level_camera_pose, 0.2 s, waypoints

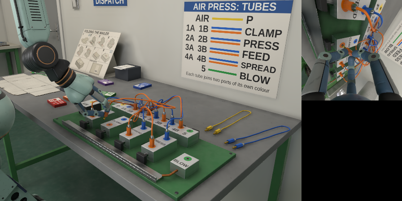R -148 312 789, 60 73 34, 69 -68 23, 10, tips 0 -19 147, 9 4 144, -9 3 144. Base. Camera 406, 0 34 94, 100 0 0
R463578447560573534569432523010t500500500i500500500m500500500 B500500500

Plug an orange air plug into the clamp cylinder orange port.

R463578447561570538566429526000i489498495m512498494
